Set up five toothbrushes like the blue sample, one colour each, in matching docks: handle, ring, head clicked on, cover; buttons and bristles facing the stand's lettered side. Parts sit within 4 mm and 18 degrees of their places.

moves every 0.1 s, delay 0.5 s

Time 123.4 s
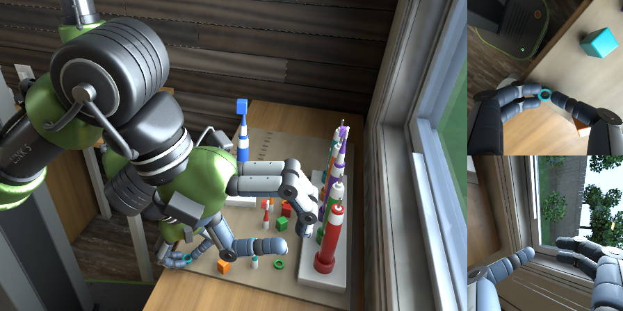C537 R511570308588543479542410494029t500476629i512523631m488523631e399577336 L473650363500600500594500534012t500516629i512486631m488487630e419577433

L541452532500497499500
L542453532500497499500
L543454532500496499500
L544455532500496500500
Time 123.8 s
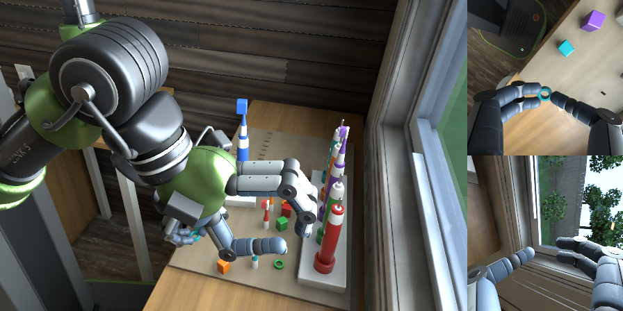C537 R511570308588542479542410494029t500476629i512523631m488523631e399577336 L480634368500600500593500536012t500515628i512487631m488487630e419577436

L545456532501496500500
L546457533501496499500
L547459533501496499500
L547461534500495499500
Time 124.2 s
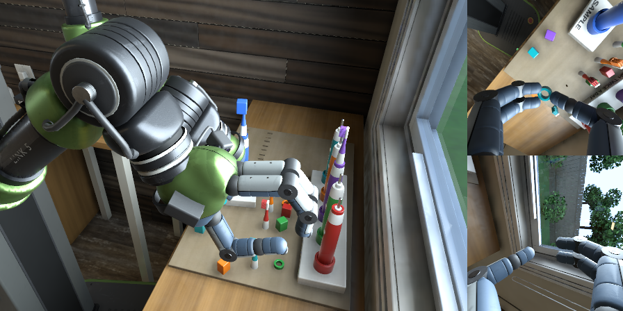C537 R511570308588542479542410494029t500476629i512523631m488523631e399577336 L494619378500600499592500539012t500515628i512486631m488487630e421577436

L549463534500495500500
L550465535500495500500
L552470535500495500500t500498500i500503498
L554476536500495499500
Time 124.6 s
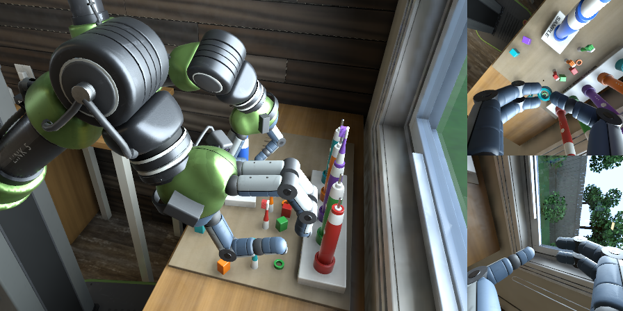C537 R511570308588543479542410494029t500476629i512523631m488523631e399577336 L509605389500600500590500543012t500515628i512486631m488487630e429576433

L556484537501494499500
L557493538501494499500
L556504537500494499500
L553516535500495499500
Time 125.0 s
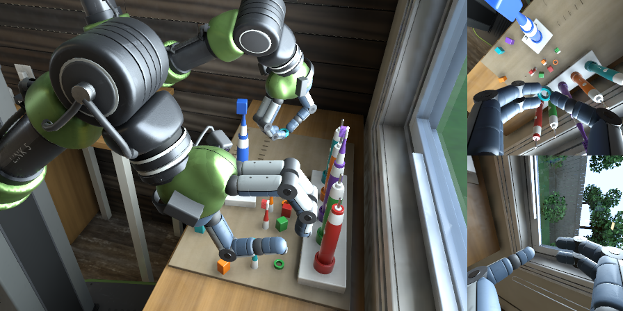C537 R511570308588543479542410494029t500476629i512523631m488523631e399577336 L525594399500600499588501548012t500515628i512486631m488487630e440573430

L545524529500496499500
L533527522500497499500
L521522514
hold
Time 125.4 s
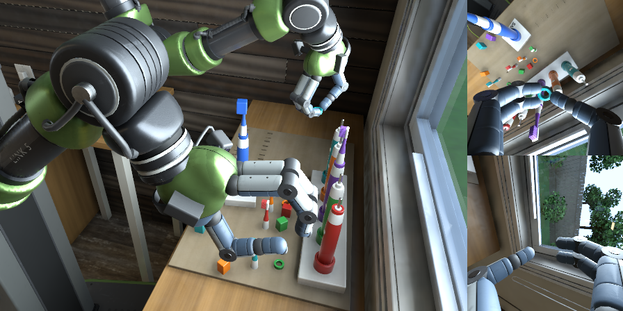C537 R511570308588543479542410494029t500476629i512523631m488523631e399577336 L544591411500600500584500554012t500516629i512487631m488487630e454568430

L503506503
hold
hold
hold
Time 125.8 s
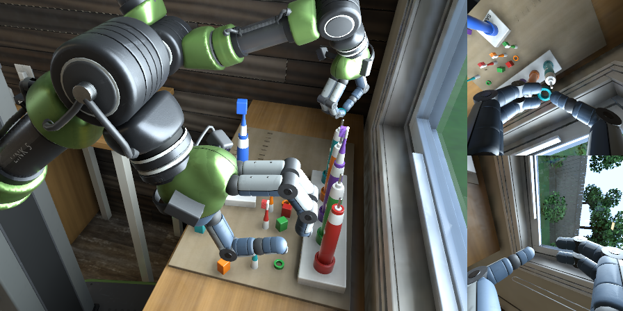C537 R511570308588543479542410494029t500476629i512523631m488523631e399577336 L556599419500600500582500557012t500516629i512487631m488487630e461564432

L499500500499500502500
L499500499499500505500
L499500499498500507500
L499501499498500507500
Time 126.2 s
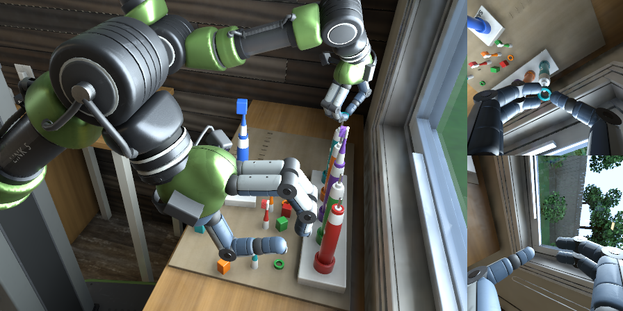C537 R511570308588542479542410494029t500476629i512523631m488523631e399577336 L557600420501600500582500557012t500516629i512487631m488487630e461564432

L499505499
L498511500
L499514500
L499515500
L499513500
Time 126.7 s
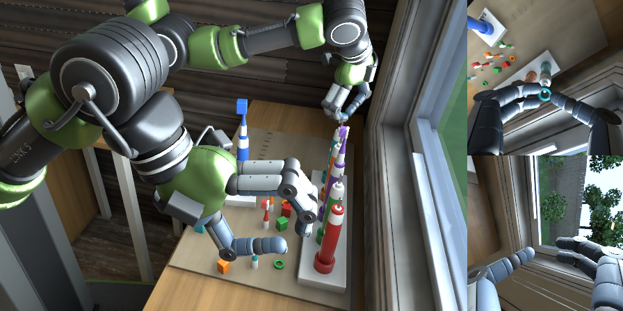C537 R511570308588543479542410494029t500476629i512523631m488523631e399577336 L557601420496600498582505557012t500516629i512487631m488487630e464562432

L499511500
L499509500
L499507500
hold
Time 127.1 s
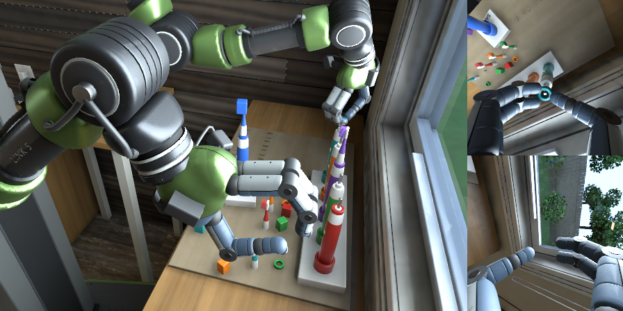C537 R511570308588542479542410494029t500476629i512523631m488523631e399577336 L557604419492600497582508557012t500516629i512487631m488487630e464562432

hold
hold
Lt500499499
Lt500499500i500501500m500501500
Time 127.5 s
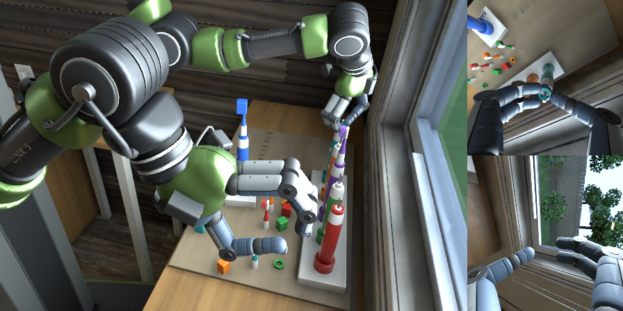C537 R511570308588543479542410494029t500476629i512523631m488523631e399577336 L557608419493600497582508557012t500516629i512487631m488487630e464563432

Lt500501500i500499500m500499500
Lt500502500i500497500m500497500
Lt500504500i500496500m500496500
Lt500505500i500495500m500495500
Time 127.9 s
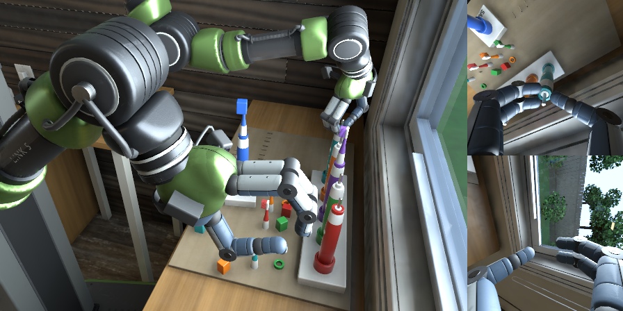C537 R511570308588542479542410494029t500476629i512523631m488523631e399577336 L557609419493600497582508557012t500516629i512487631m488487630e464563432

Lt500508500i500491500m500491500
Lt500506500
Lm500494500
hold
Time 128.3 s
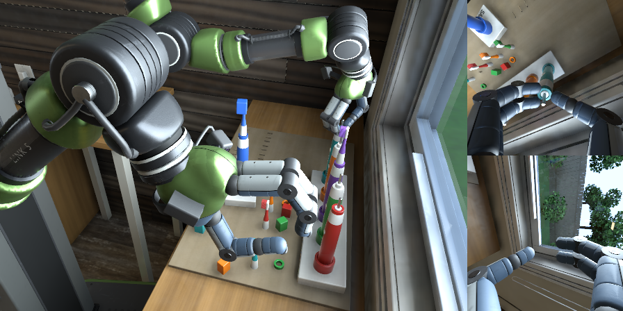C537 R511570308588543479542410494029t500476629i512523631m488523631e399577336 L557609419493600497582508557015t500517629i512485631m488486630e464563432

L499498501
L499489501
L498478500
L497467499500499500500
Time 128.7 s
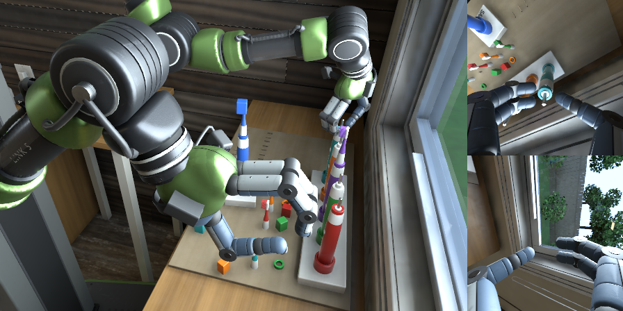C537 R511570308588542479542410494029t500476629i512523631m488523631e399577336 L557609419493600497582508557030t500525629i512477631m488477630e464563432

L493463495499497501500
L482463485499495501500
L470467473499493501500
L458479463499492501500
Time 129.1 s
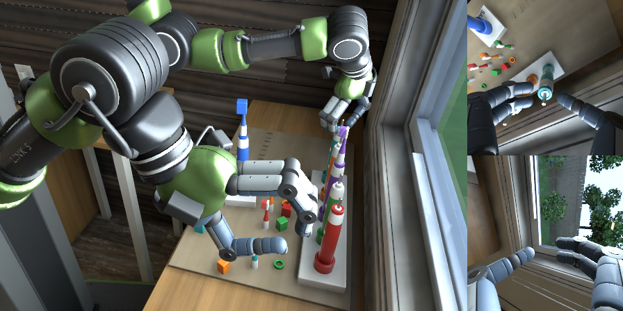C537 R511570308588543479542410494029t500476629i512523631m488523631e399577336 L557607419493600497582508557033t500526630i512476631m488476630e464563432

L451494457499492501500
L449513456498492501500
L450527458498493501500
L452538462498493501500
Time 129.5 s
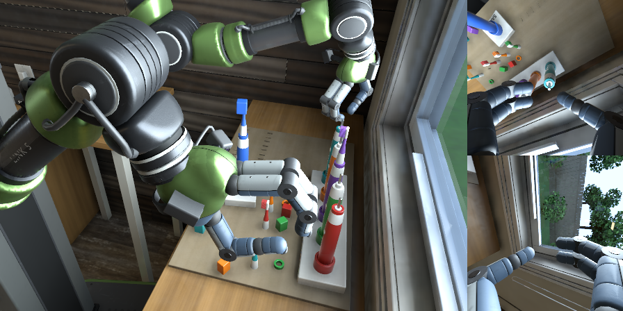C537 R511570308588543479542410494029t500476629i512523631m488523631e399577336 L554596417492600496580508560033t500526630i512476631m488476630e464562430

L455546466498493501500
L458551471498492501500
L460555476498491501500
L463558481498491501500
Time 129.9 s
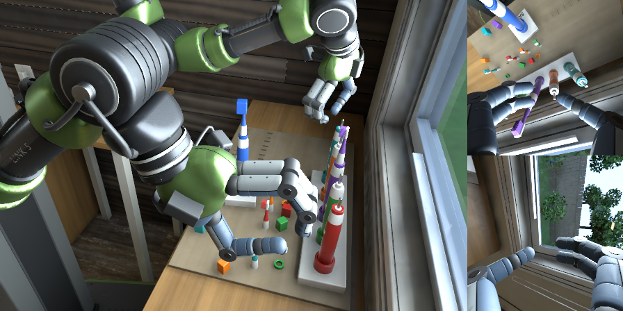C537 R511570308588542479542410494029t500476629i512523631m488523631e399577336 L540595403492600494574510567033t500526630i512476631m488476630e454567426

L467559485498491501500
L476552490499492501500
L485542494499494501500
L492526498
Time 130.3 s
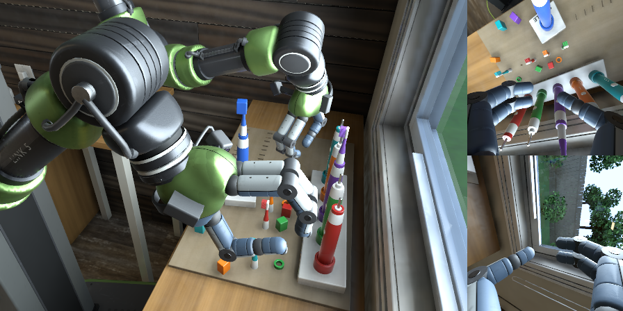C537 R511570308588543479542410494029t500476629i512523631m488523631e399577336 L525610392492599492568511572033t500526630i512476631m488476630e444571427

hold
hold
hold
hold
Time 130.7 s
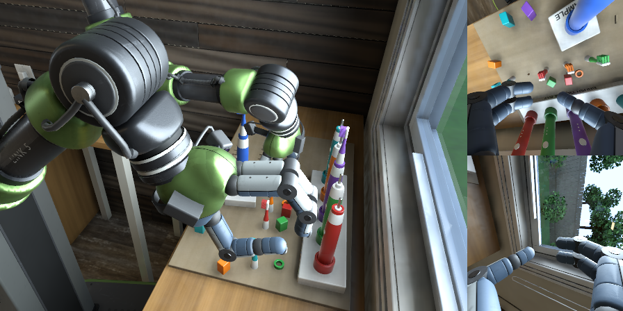C537 R511570308588542479542410494029t500476629i512523631m488523631e399577336 L516628387492599490561513578033t500526630i512476631m488476630e438573428

L499509500499499499500
L499520500499498499500
L499532500
L499537501
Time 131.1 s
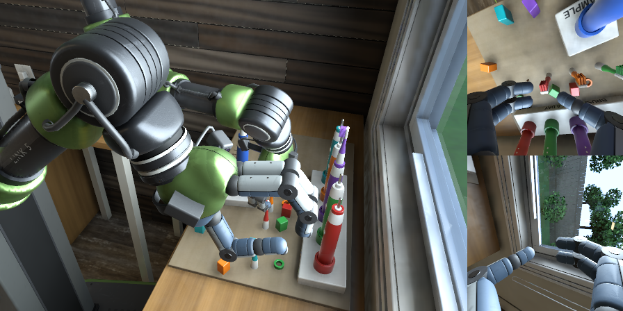C537 R511570308588543479542410494029t500476629i512523631m488523631e399577336 L515633387491599489559514580033t500526630i512476631m488476630e438573428

L500536501
L499533501
L499525501
L499518501
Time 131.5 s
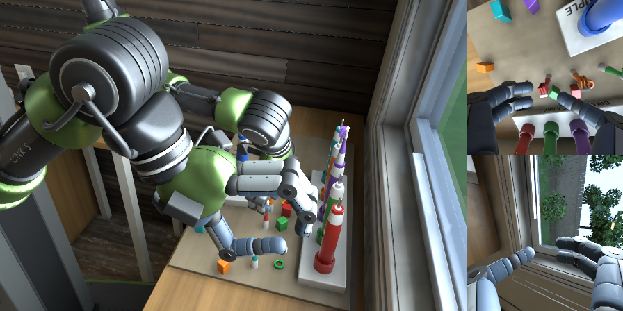C537 R511570308588543479542410494029t500476629i512523631m488523631e399577336 L515638386492599488558514580033t500526630i512476631m488476630e438573428

L499510500500500500500
hold
hold
hold
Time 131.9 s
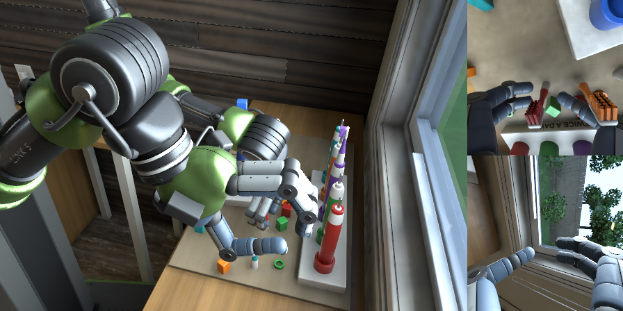C537 R511570308588543479542410494029t500476629i512523631m488523631e399577336 L515649387492599488558514580033t500526630i512476631m488476630e439573427

hold
Lt500495500i500505500m500505500
hold
Lt500495500i500505500m500505500
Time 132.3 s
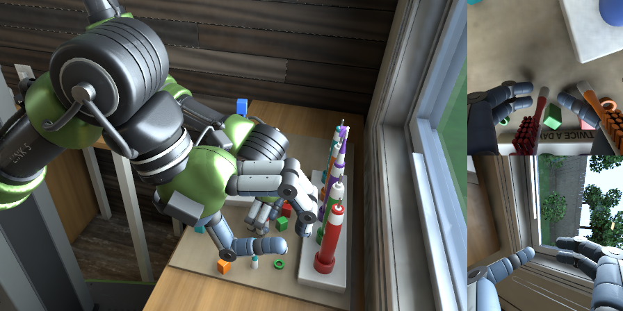C537 R511570308588543479542410494029t500476629i512523631m488523631e399577336 L515652386492599488558514580033t500526629i512476631m488476630e440572426

Lt500495500i500505500m500505500
Lt500495500i500505500m500505500
Lt500495500i500505500m500505500
Lt500495500i500505500m500505500
Lt500495500i500505500m500505500
Lt500495500i500505500m500505500
